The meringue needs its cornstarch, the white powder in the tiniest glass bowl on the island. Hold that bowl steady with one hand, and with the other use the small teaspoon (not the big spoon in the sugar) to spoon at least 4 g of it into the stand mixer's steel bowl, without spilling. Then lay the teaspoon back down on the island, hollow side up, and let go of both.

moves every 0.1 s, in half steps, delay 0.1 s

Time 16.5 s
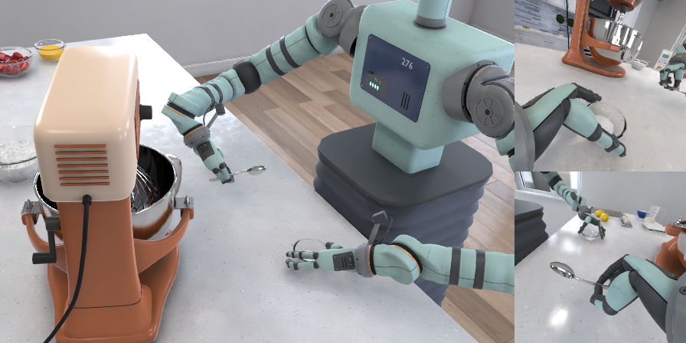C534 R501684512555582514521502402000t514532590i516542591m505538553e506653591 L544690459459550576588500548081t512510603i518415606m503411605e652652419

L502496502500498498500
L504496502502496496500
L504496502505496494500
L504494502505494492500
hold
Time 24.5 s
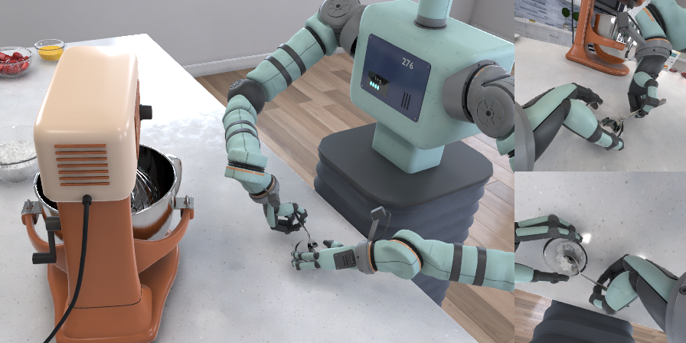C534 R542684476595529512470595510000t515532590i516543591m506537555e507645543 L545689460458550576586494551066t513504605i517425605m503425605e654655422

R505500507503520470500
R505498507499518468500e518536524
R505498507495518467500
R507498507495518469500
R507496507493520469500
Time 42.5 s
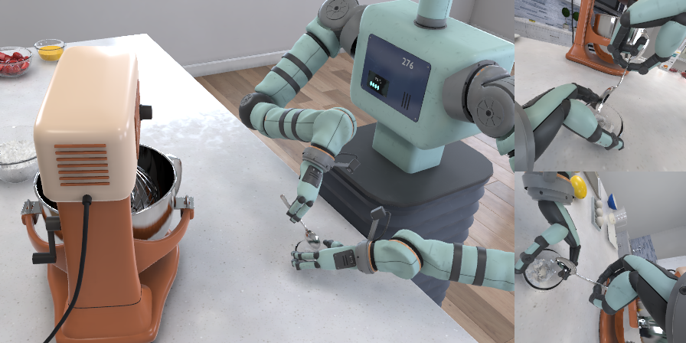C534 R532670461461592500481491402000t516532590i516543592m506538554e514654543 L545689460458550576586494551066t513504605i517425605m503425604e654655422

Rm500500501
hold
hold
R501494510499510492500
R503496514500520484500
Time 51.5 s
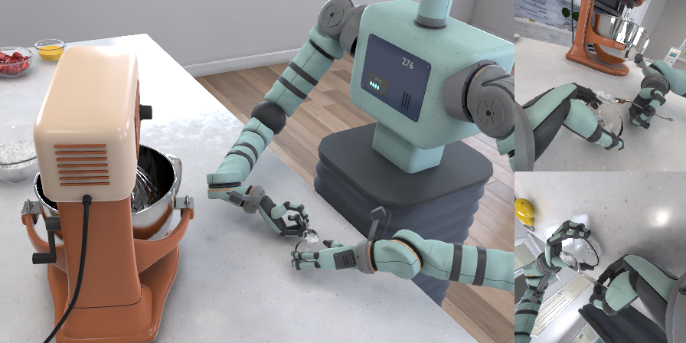C534 R544681475591463479532592476000t515532591i516543591m506538555e522667561 L545689460458550576586494551066t513504605i517425605m503425604e654654422

hold
hold
hold
hold
hold
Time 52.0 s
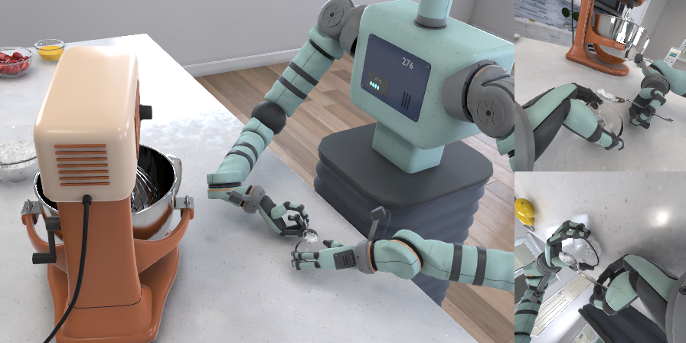C534 R544681475591463479532592476000t515532591i516543592m506538555e522667561 L545689460458550576586494551066t513504605i517425605m503425604e654654422

hold
hold
hold
R481478512500504502500
R460458520500508504500
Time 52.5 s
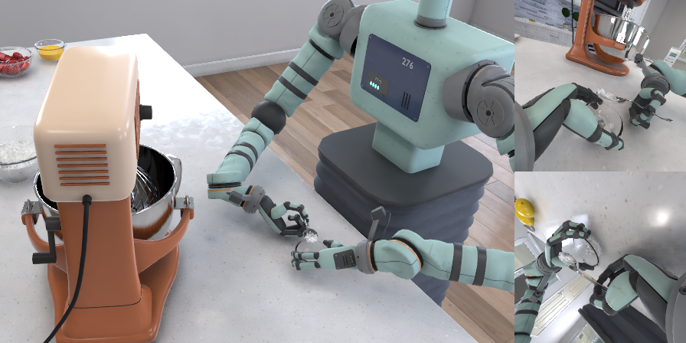C534 R544680475591463479532592476000t515532591i516543592m506538555e522667561 L545689460458550576586494551066t513504605i517425605m503425604e654654422

R447446527500510504500
R441440531502512504500e469482535
R439440532502512504500t500504498
R437442532500512504500 Lt501496501m500502501
R433442532500514502500t501505497i501495497m500500499
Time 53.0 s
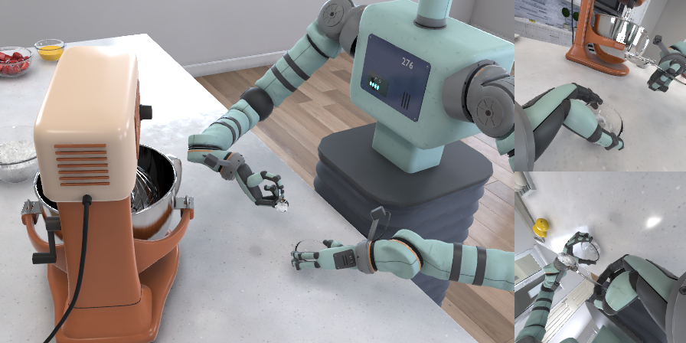C534 R528666482589468468524593474000t515532591i516543592m506538555e514663570 L545689460458550576586494551066t513504605i517425605m503425604e654654422

R429446533500518502500t501506497i501494497m500500498
R425452533500520502500t500504499i500496498
R422456535500522502500t500503499i499497498m499500500e483478535
R420458535500524502500m500500501e487480533
R420458535500526502500t501504498e485476533
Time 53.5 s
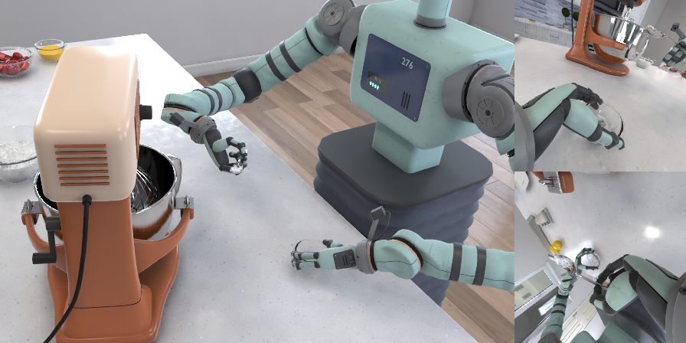C534 R505652491581471450516594471000t515532591i516543592m505538554e506654583 L545689460458550576586494551066t514503605i517425605m503425605e654654422

R420458535500526500500e483474531 Lt499496500
R420460535500524500500e483474527
R421460533500524502500
R421458529500524502500
R424464515502522504500
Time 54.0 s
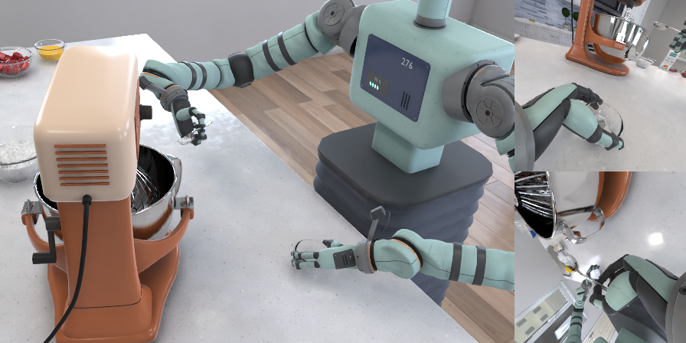C534 R484642499569472434508595468000t515532591i516543591m506538555e502648589 L545689460458550576586494551066t513503604i517425605m503425605e654655422

R430472495502520504500
R443484470503514506500i501496498
R459494450505506509500t501505497i501495497m500500499
R470500439505502509500t501506497
R476502439507502509500i500494496
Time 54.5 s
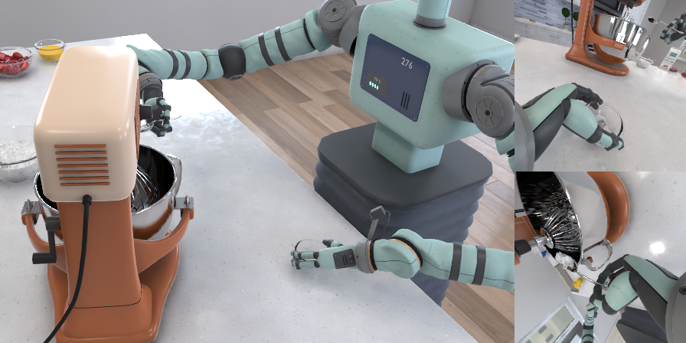C534 R467638492562477425499596470000t515532590i517543591m506538554e496640583 L544689460458550576586494551066t513503604i517425605m503425605e654655422

R484500456510502517500t501507497i500493496m500500499
R492498475516500526500
R497496492517500530500e491482489
R498496502519500532500t501505498i500495497
R498496504519500532500t501503499i499496498
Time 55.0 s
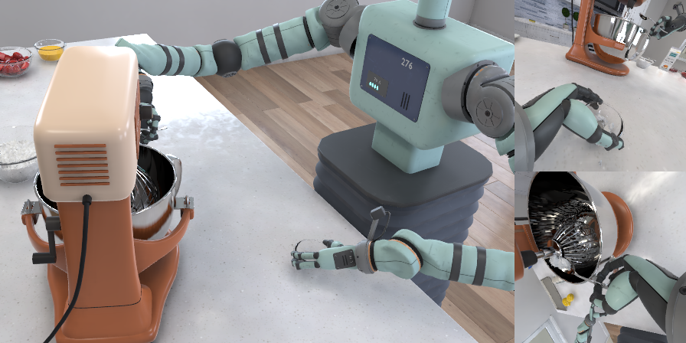C534 R463639484564503424477596484000t515533590i518542591m506538553e492632574 L545689460458550576586494551066t513503604i517425605m503425605e654655422

R500494502519500532500i498497498m500500501
R500494502519500532500t501503499
R500494502519500532500m500500502
R500494502517500532500i501497498
R500496502517500532500
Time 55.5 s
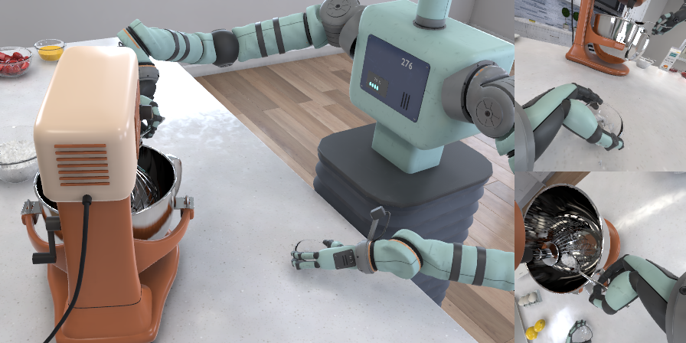C534 R462639485559532426451587499000t516532591i516543592m506538554e490628575 L545689460458550576586494551066t513503604i517425605m503425605e654655422

R500496502519500532500
R500494504519500532500
R502494502519500532500
R502496502519500532500e497488492
R500496502519500532500
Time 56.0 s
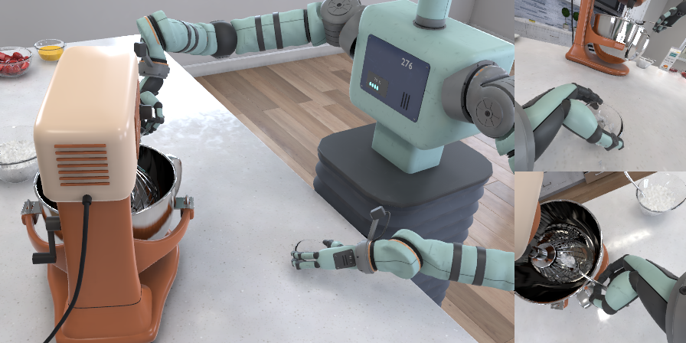C534 R461640485543563436426565514000t516532591i517543592m506538555e488622575 L545689460458550576586494551066t513503604i517425605m503425605e654655422

R502494502517502532500
R502494502517504532500
R502494502515504530500
R502494502508502519500
hold
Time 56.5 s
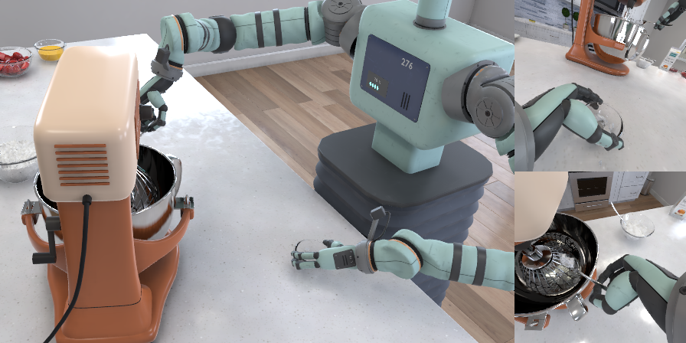C534 R460640486523580445412541524000t516532591i517543592m506538555e488618574 L545689460458550576586494551066t513503604i517425605m503425605e654655422

hold
hold
hold
hold
R502496502507504513500
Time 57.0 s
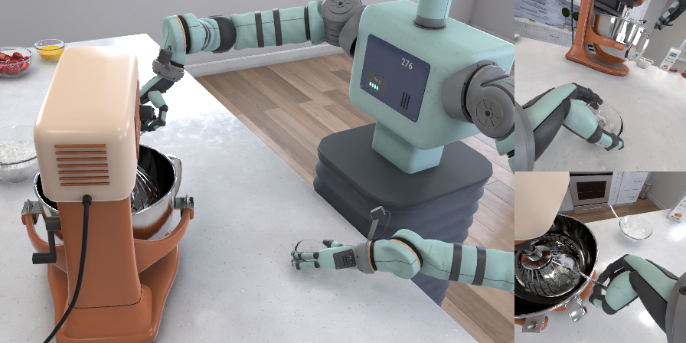C534 R460640486523581445412541524000t516532591i517543592m506538555e488618574 L545689460458550576586494551066t513503604i517425605m503425605e654655422

R502494502513506527500
R502492502517506534500
R502494502517506534500
R502494500517506532500
R502494502517506532500
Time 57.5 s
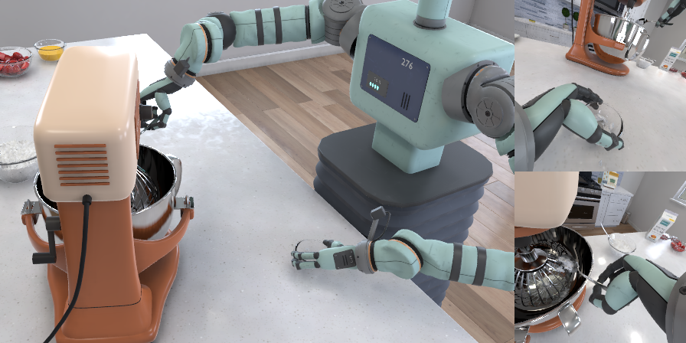C534 R459639486498590456406514532000t516532591i517543592m506538555e487615571 L545689460458550576586494551066t513503604i517425605m503425605e654655422

R502496502515506534500
R502496502515506534500
R502494502517506532500
R500496502517506532500
R502496504515506532500
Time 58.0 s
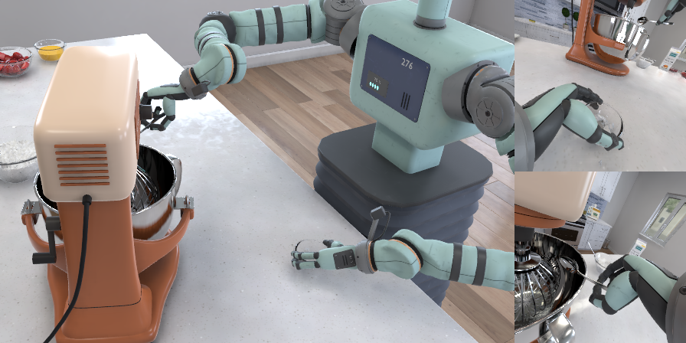C534 R458639487468590471409480537000t516532591i517543592m506538555e487614565 L545689460458550576586494551066t513503604i517425605m503425605e654655422

R505496511515504528500
R514490538517498510500
R526482567517492490500
R535482576518488482500i500496498
R538486566520484482500t500504498
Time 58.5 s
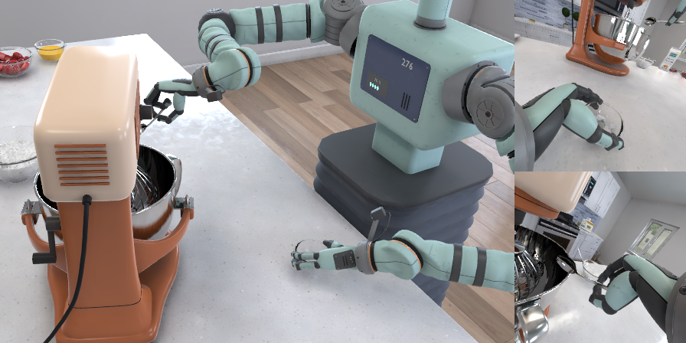C534 R462637496460590484411466530000t516532591i517543592m506538555e487613568 L545689459458550576586494551066t513503604i517425605m503425605e654655422

R543500532519476488500t500505497i501495497m500500499e499472530
R547512496519470494500t500506497i501494496
R546518476518468500500m500500498
R547522470518468500500
R547520470516468502500t501504498i501496497
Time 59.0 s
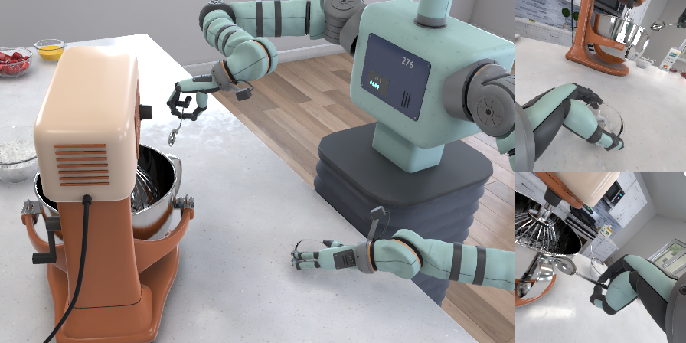C534 R474639499468594492405468501000t515532590i516542591m506538554e487610574 L545689460458550576586494551066t513503604i517425605m503425606e654654422

R545520472514468501500t501502499i501497499
R547522472514466501500m500500501
R547522470516466502500m500500502
R547520470516466502500i500497498
R547520470514466501500
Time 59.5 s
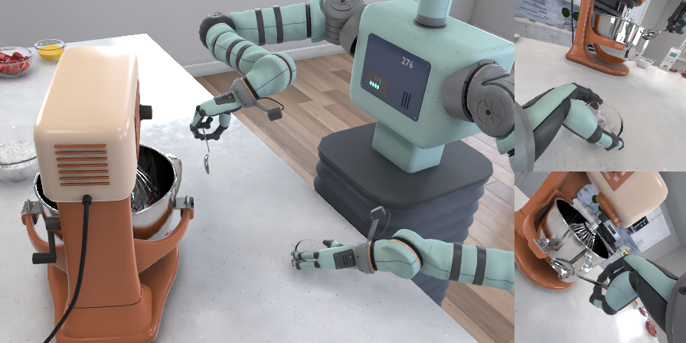C534 R487647490468595497412469463000t515532590i517542592m506538554e488616566 L545689460458550576586494551066t513503604i517425605m503425606e654654422

R547520470514468501500t500504498i500496497
R545520470516468502500t501505498
R545520470516466502500i501495497m500500499e508522475
R547520472514466501500
R547522472514466501500m500500498
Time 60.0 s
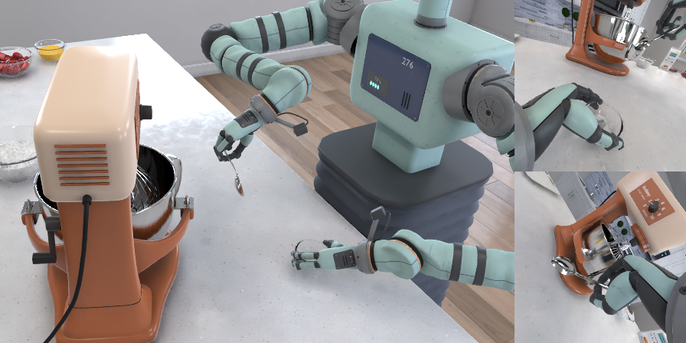C534 R499653482467594500427475436000t515532590i516542592m506538554e489619560 L545689460458550576586494551066t513503604i517425605m503425606e654654422

R545522472514468503500
R545520472516468504500t501505498i501495497
R547520470516466502500
R547522470514466499500i501495496
R545520472514468501500t501506497i501494495
